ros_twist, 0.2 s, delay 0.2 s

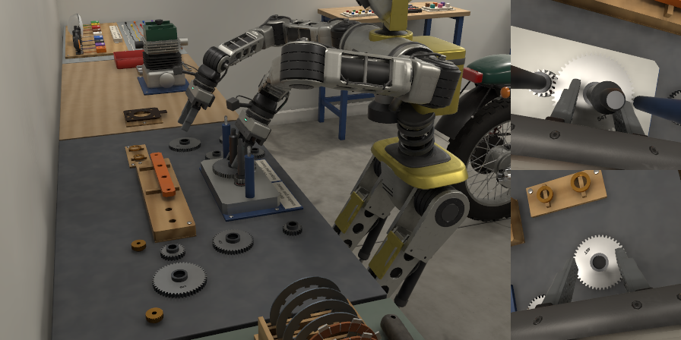R 510 -328 72, 50 1 -86, 1 -100 -1, 51. L 427 -37 67, 50 2 -87, 3 -100 0, 41. Base. Camera 710 1248 648, -23 -88 -42, -97 26 -1

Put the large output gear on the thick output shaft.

right_twist: {linear: {x: 0.000, y: 0.000, z: 0.000}, angular: {x: 0.00, y: 0.00, z: 0.00}}
right_gripper: {position: 0.051}
left_twist: {linear: {x: 0.088, y: 0.010, z: 0.136}, angular: {x: 0.00, y: 0.00, z: 0.00}}
left_gripper: {position: 0.041}
cmd_vel: {linear: {x: 0.000, y: 0.000}, angular: {z: 0.00}}
